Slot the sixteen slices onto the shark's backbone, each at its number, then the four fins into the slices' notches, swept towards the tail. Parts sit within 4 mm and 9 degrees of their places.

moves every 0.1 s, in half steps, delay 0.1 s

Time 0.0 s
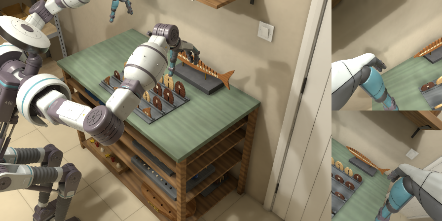C540 R512744610501600500572499569119t521486652i530630654m506630655e438734502 L427759767500600500427500431119t522514652i530370654m506370654e308756777

hold
B500499500
B500497499
B500494498
B500491496
B500488495
B500486494
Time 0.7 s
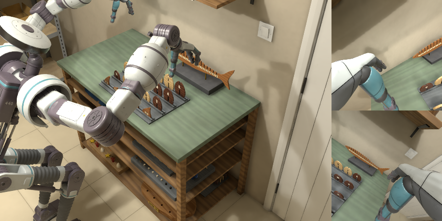C540 R513744608501600500573499569119t521486652i530630654m506630655e439734500 L429759765500600500427500432119t522514652i530370654m506370654e310756775

B500483493
B499480492
B499477491
B500475490
B500472488
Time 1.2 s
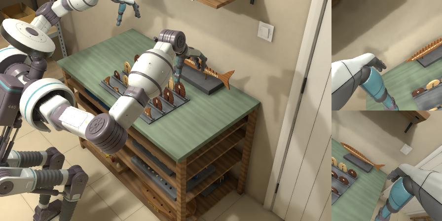C540 R520744595501600500574499567119t521486652i530630654m506630655e443734489 L440759755500600500425500434119t522514652i530370654m506370654e321756768

B500470488
B499468487
B499467487
B499465486
B499464485
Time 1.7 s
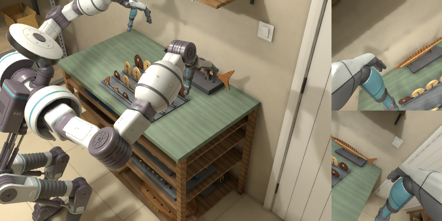C540 R530744574501600500577499563119t521486652i530630654m506630655e448734472 L458759736500600500422500437119t522514652i530370654m506370654e339756755

B499462484
B499461484
B500460484
B499460483
B499459483
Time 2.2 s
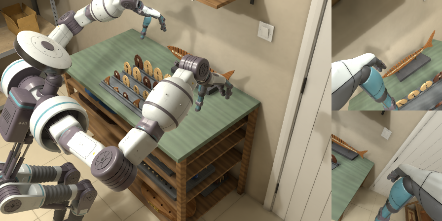C540 R541744546501600500581499559119t521486652i530630654m506630655e453734449 L478759713500600500419500442119t522514652i530370654m506370654e361756738

B499459483
B499459484
B499459483
B499459484
B499460484
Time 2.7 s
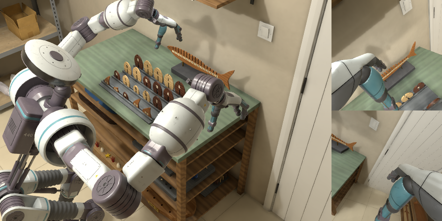C540 R551744515501600500584499554119t521486652i530630654m506630655e458734424 L499759686500600500415500447119t522514652i530370654m506370654e383756718

B499461484
B500462484
B500463485
B499464486
B499466486
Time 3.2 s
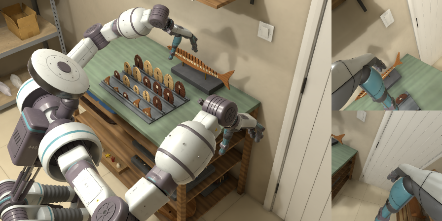C540 R559744486501600500587499549119t521486652i530630654m506630655e461734400 L517759659500600500412500452119t522514652i530370654m506370654e404756698

B499468487
B500470488
B500472489
B500475489
B499477490
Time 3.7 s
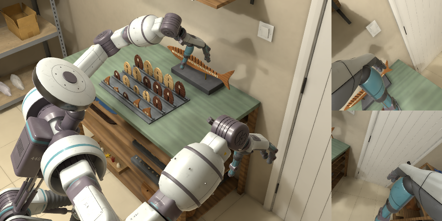C540 R565744462501600500589499545119t521486652i530630654m506630655e462734380 L530759636500600500410500456119t522514652i530370654m506370654e419756681

B499480492
B500482493
B500485494
B500488495
B500491496
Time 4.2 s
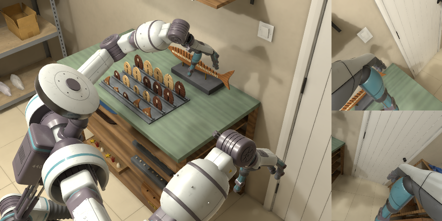C540 R567744446501600500591499542119t521486652i530630654m506630655e462734368 L538759622500600500409500459119t522514652i530370654m506370654e428756670

B500493497
hold
hold
hold
hold
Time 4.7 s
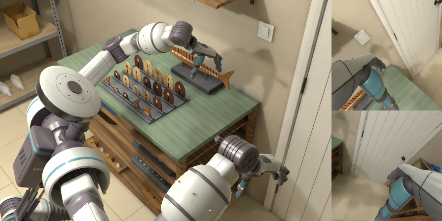C540 R568744442501600500591499541119t521486652i530630654m506630655e462734365 L540759618500600500409500460119t522514652i530370654m506370654e431756667

hold
hold
hold
R500496500 L500502500
R498490500e500494500 Le498496500
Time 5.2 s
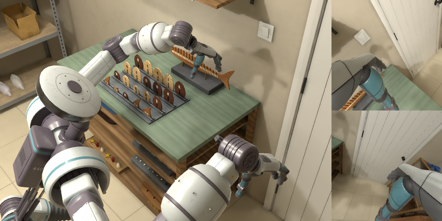C540 R568744442501600500591499541119t521486652i530630654m506630655e462734365 L540759618500600500409500460119t522514652i530370654m506370654e431756667

R498484500e500488498 Le496492502
R500478500e500482498 L500500500e494488502
R500474500e500476500 Le492488502
R500470500e498470500 Le492486502
R500466500e496464500 Le490484502
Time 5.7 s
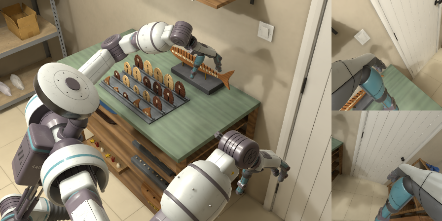C540 R568739442501600500591499541119t521486652i530630654m506630655e462730365 L540759618500600500409500460119t522514652i530370654m506370654e429754667

R500462500e496458500 L500502500e490480502
R498460500e496456500 Le488480502
R500456500e494454500 Le488478502
R500456500e496454500 Le490480502
R500456500e496454500 Le490478502
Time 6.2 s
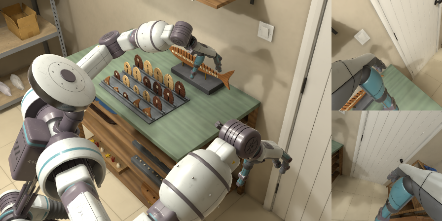C540 R567729442501600500591499541119t521486652i530630654m506630655e462718365 L540759618500600500409500460119t522514652i530370654m506370654e427748668

R500456500e496452500 Le488476502
R500460500e496454500 Le488474502
R500460500e496454500 Le488474502
R500464500e496458500 Le490478500
R502466500e496462500 L500500500e492480500
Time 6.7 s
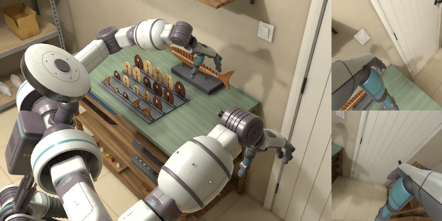C540 R567717442501600500591499541119t521486652i530630654m506630655e461706365 L540760618500600500409500459119t522514652i530370654m506370654e424742668

R502474500e498470500 L500498500e494482500
R502478500e498476500 Le494484500
R500484500e498480500 Le496488500
R500488500 L500498500
hold
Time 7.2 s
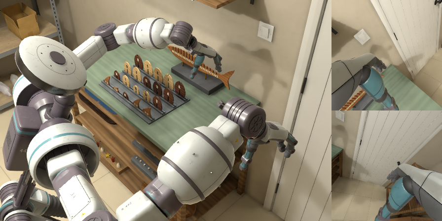C540 R568711442501600500591500541119t521486652i530630654m506630655e460698366 L540759618500600500409500460119t522514652i530370654m506370654e422737668

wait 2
L500498500
R500500500
Li500501500m500501500
L498498506t500496501i500504501m500504500
L496496514t500493501i500507501m500508500
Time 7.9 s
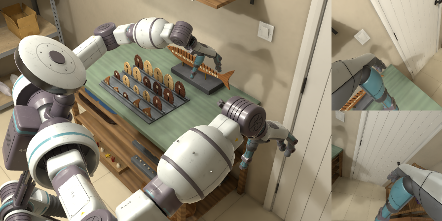C540 R568710442501600500591499541119t521486652i530630654m506630655e460697366 L540759618500600500409500460119t522514652i530372654m506370654e422737668

L490502534t500490501i500509501m500510500
L484512558t500490500i500510500m500511500e462506518
L476522582t499490500i500510500m500511500e444510526
L472524596t499489500i500510500m500511500e436512528
L468532604t500489500i500510500m500511500e432518528
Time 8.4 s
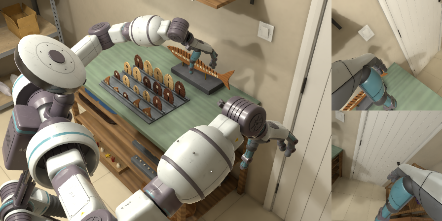C540 R568710442501600500591499541119t521486652i530630654m506630655e460697366 L536762632500600500409500460092t521499653i530386655m506386654e414738672

L470528606t500489500i500511500m500511500e434514524
L470528606500498500500t500489500i500510500m500511500e438514520
L470528606500496498500t500489500i500510500m500511500e438512518
L470530604502494498500t500490500i500511500m500511500e440512516
L468528606502492498500t500491500i500511500m500511500e448514512
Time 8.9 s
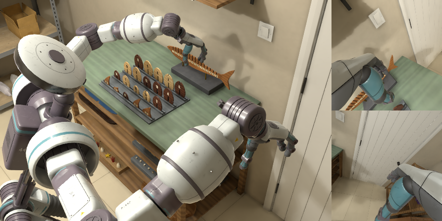C540 R568710442501600500591499541119t521486652i530630654m506630655e460697366 L528770660500600500409500458058t521482653i530403655m506404654e397743678

L468528606502490498500t500491500i500511500m500511500e452512510
L470528606502490498500t500491500i500506500m500505500e450504510
L468532604502490498500t500501500m500501500
L470526604502488498500t501493498i500508498m500504499
L468528604502488498500t500499500i500502500m500502500
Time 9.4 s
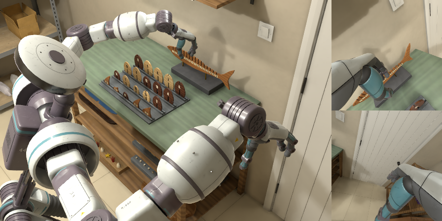C540 R568710442501600500591499541119t521486652i530630654m506630655e460697366 L520777688502600501413502450038t521472653i530414655m506414655e384745680

L468528604502488498500t500496500
L468528606502488498500t500497500i500501500m500501500e470504502
L470528606502488498500t500501500i500499500m499500500e478500502
L468526606502490498500t500500501e482500502
L468528604502490498500m500499500
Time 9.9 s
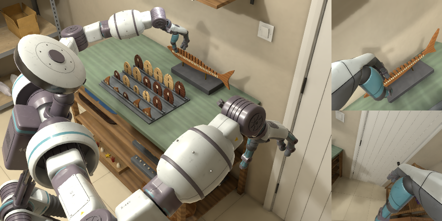C540 R568710442501600500591499541119t521486652i530630654m506630655e460697366 L512785716503600502419503441030t522468653i530418654m506417654e377747681

L468526604502490498500t500499500
L468530604502490498500
L468526602504492498500
L470524598504494498500e506502500
L474522586502496500500
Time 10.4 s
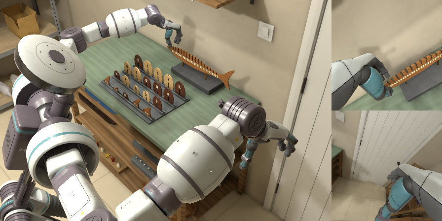C540 R568710442501600500591499541119t521486652i530630654m506630655e460697366 L504792743504600503424505435031t522468653i530417655m506416654e375749681

L478516574
L484516554502498500500
L488514540
L494514520
L498514508
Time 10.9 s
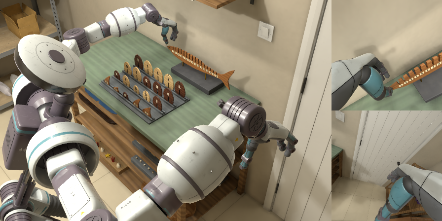C540 R568710442501600500591499541119t521486652i530630654m506630655e460697366 L499797759504600504425505434031t522468653i530416655m506416654e379750681

L500510500
hold
hold
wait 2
L504512496t500498500i500502500m500502500
L506526494t500496500i500505500m500505500
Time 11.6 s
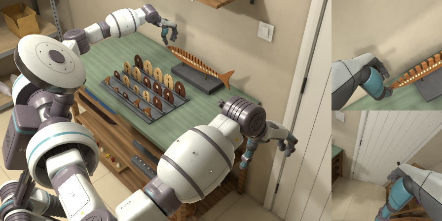C540 R568710442501600500591499541119t521486652i530630654m506630655e460697366 L499798759504600504425506434031t522468653i530416655m506416654e379751681

L508538494500502498500t500496500i500505500
L506542496t500496500i500505500m500505500
L504536498t500496500i500505500m500505500
L502528500i500505500m500505500
L500514500t500496500i500505500m500505500e502498502
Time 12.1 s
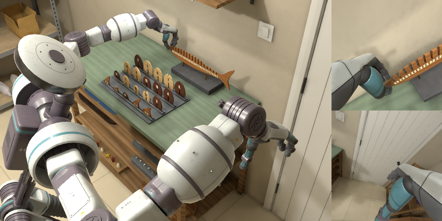C540 R568710442501600500591499541119t521486652i530630654m506630655e460697366 L500807758505600504425506434019t522462653i530423655m506423654e379755680

L498508500t499496500i500506500m500505500
Li500506500m500505500
L500500500t500496500i500506500m500505500
Lt500496500i500501500m500505500
Lt500496500m500500499
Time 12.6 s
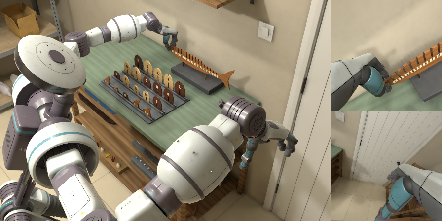C540 R568710442501600500591499541119t521486652i530630654m506630655e460697366 L500809758505600504425507434007t521457653i530430655m506430655e379754680

Lt500496499i500506498m500502499
L498500498t501488496i500512496m500505498
L490500490500496500500t502480492i499517493m501508496
L480500482500492500500t503479492i499518493m501509496
L468500472498488500500
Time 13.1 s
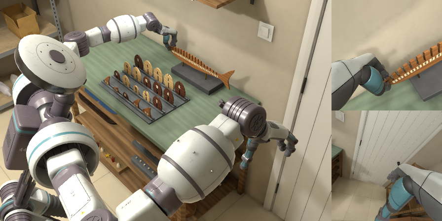C540 R568710442501600500591499541119t521486652i530630654m506630655e460697366 L499809757505600504426507433002t521453652i529430655m506429655e378754680

L460500464498486502500t503483494i500520492m500511495
L458500458498484502500i499522491m500513494
L462500458500482502500t502485494
L464500458498482500500
L466500458498482500500
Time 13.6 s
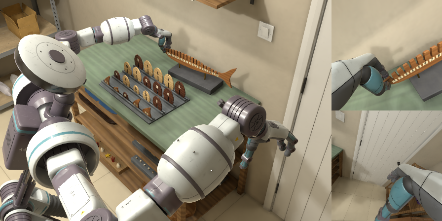C540 R568710442501600500591499541119t521486652i530630654m506630655e460697366 L491809750505600505436507423002t521451652i529429656m505428656e366753681

L468500456498482502500
L468500454498482502500
L470500452498482502500
L472500452498482502500
L476500452498482502500e480486500
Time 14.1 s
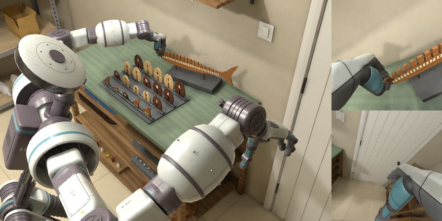C540 R568710443501600500591499541119t521486652i530630654m506630655e460697366 L483809741504600506449507414002t521451652i529429656m505428656e357752681

L480500454498484502500e484488500
L486500462498488500500
L490500472498492500500
L496500480
hold
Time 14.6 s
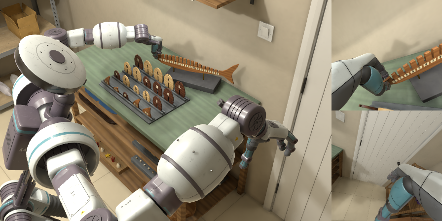C540 R568710443501600500591499541119t521486652i530630654m506630655e460697366 L479809734503600506459507409002t521452652i529430656m505428656e352750681

hold
hold
L502500498t502487496i500515495m501509496
L502500502t501495499i500505499m500502499
Lt500499500i500499500m500499500
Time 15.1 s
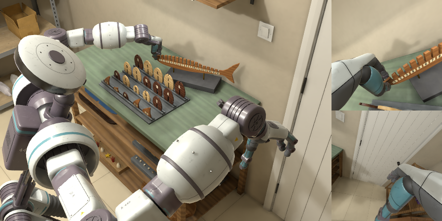C540 R568710442501600500591499541119t521486652i530630654m506630655e460697366 L479809733503600505459506409002t521454652i529432655m505431655e352750681

Lt500499499i500498499m500498500
L502502502t500499499i500498499m500498500
L502498502t500500499i500499500m500498500
L500484502t500502500i500497501m500497500
L500468500t501507500i500493500m500493500
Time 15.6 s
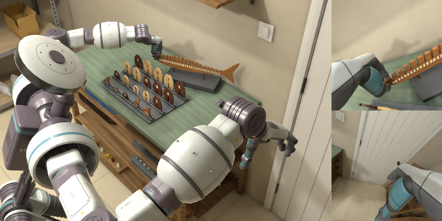C540 R568710442501600500591499541119t521486652i530630654m506630655e460697366 L479809733503600505459506409007t520456652i529429655m505427655e353750681

L500452500t501513501i500490500m500491500
L500448498t501513501i501490499m501491500
L496458496t500507501
L492472488t500501500
L478490468500502502500m500499499
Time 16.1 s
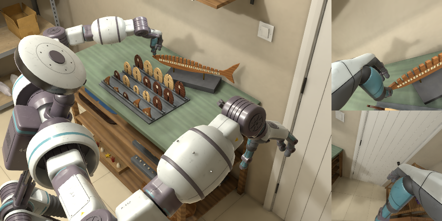C540 R568710442501600500591499541119t521486652i530630654m506630655e460697366 L479798733503600505459506409032t521469653i530417655m506417655e352748681

L464504446500504500500
L450512426500512500500
L442516414498518500500
L438520406498522500500
L438524404498526500500
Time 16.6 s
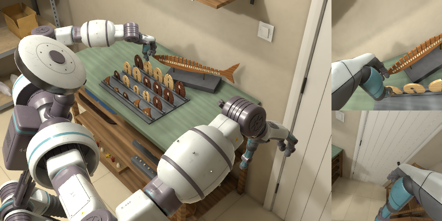C540 R568710442501600500591499541119t521486652i530630654m506630655e460697366 L467799716504600506451507413031t521468653i530416655m506416654e338745679

L438526406498528500500
L438528406498528500500
L438528406498528500500
L438530406496526500500
L440530408496520500500e434474468
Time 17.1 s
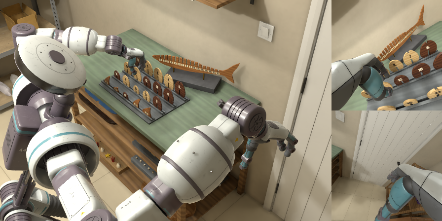C540 R568710442501600500591499541119t521486652i530630654m506630655e460697366 L451806691505600505431507428031t521468653i530416655m506416654e317738671

L442528412498514500500
L450526422498508500500
L456524432
L466518450
L476514466
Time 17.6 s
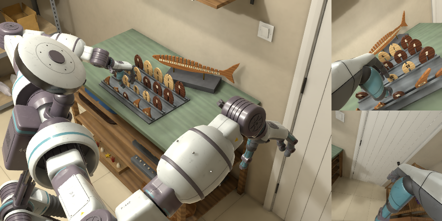C540 R568710442501600500591499541119t521486652i530630654m506630655e460697366 L438813670506600504425507434031t521468653i530416655m506416654e304731664

L488514482
L496516494
L500512500
hold
hold
